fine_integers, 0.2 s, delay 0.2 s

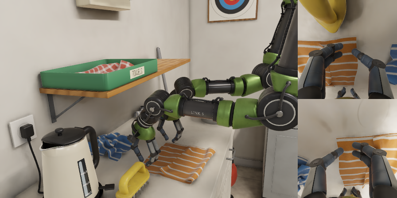R 534 2 36, -2 -1 -100, -100 1 2, 20, tips 0 -18 143, 12 20 145, -12 19 145. L 548 212 37, -1 0 -100, 98 -18 -1, 21, tips 0 19 143, 12 -18 145, -12 -19 145. Base. Camera 164 905 482, 44 -86 -26, -89 -44 -5
53389,244,3648,21936,-22254,-144,1989,0,-1770,14326,1151,1985,14526,-1151,1873,14509,54843,21247,3714,-24082,-20014,149,2067,0,1897,14349,1151,-1838,14511,-1152,-1922,14477,0,0,0

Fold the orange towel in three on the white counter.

53661,146,1646,21922,-22233,-210,2673,0,-2237,14569,1152,2143,14686,-1152,2164,14701,55121,21445,1632,-24176,-19837,209,2701,0,2260,14531,1151,-2128,14704,-1151,-2204,14669,-18,0,1
